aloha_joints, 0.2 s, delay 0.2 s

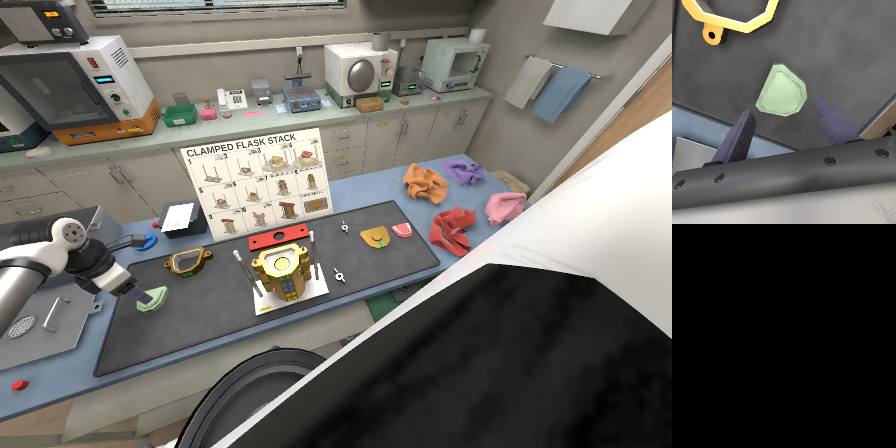R joints -74 90 90 95 90 90 44, 723 236 73, -1 -1 -100, -91 -42 1, 69. Torso joints 670. Base. Camera 235 -44 610, 55 -37 -75, -56 -83 0
[-1.286, 1.565, 1.576, 1.655, 1.563, 1.566, 0.769, 0.63, 0.670, 0.000, 0.000, 0.000]

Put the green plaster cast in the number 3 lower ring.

[-1.281, 1.549, 1.595, 1.633, 1.585, 1.544, 0.787, 0.63, 0.670, 0.000, 0.000, 0.000]
